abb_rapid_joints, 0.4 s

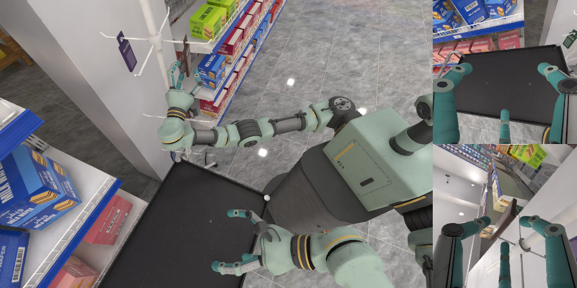R joints 84 7 -3 33 -61 -131 16, 563 -485 1219, -46 -86 24, 88 -47 1, 57, tips 0 -37 146, 32 19 146, -31 18 146. L joints 110 34 -78 103 -130 83 -56, 609 66 1145, 70 -37 -60, -35 -92 16, 125, tips 0 71 147, 61 -35 147, -61 -35 147. Torso joints 253. Camera 652 76 1678, -17 -47 -87, -94 35 -1
T_ROB_R: MoveAbsJ [83.6,7.1,-3.5,33.0,-61.4,-130.7,16.0], vmax, fine, tool0;
T_ROB_R: g_MoveTo 57.4;
T_ROB_R: Set_thumb [0.0,-36.8,146.5];
T_ROB_R: Set_index [31.9,18.6,146.5];
T_ROB_R: Set_middle [-31.4,18.2,146.2];
T_ROB_L: MoveAbsJ [109.8,34.0,-77.7,102.6,-129.7,83.5,-55.7], vmax, fine, tool0;
T_ROB_L: g_MoveTo 124.9;
T_ROB_L: Set_thumb [0.0,70.7,146.6];
T_ROB_L: Set_index [60.6,-35.1,146.8];
T_ROB_L: Set_middle [-61.3,-35.2,146.6];
Set_torso [253.4];

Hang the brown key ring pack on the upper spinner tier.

T_ROB_R: MoveAbsJ [66.6,6.4,-9.1,65.7,-61.0,-129.7,-1.3], vmax, fine, tool0;
T_ROB_R: g_MoveTo 59.4;
T_ROB_R: Set_thumb [0.0,-37.9,145.9];
T_ROB_R: Set_index [33.2,19.2,146.4];
T_ROB_R: Set_middle [-32.6,18.8,146.2];
T_ROB_L: Set_thumb [0.0,70.6,146.7];
T_ROB_L: Set_index [60.2,-34.5,146.5];
T_ROB_L: Set_middle [-61.2,-35.0,146.6];
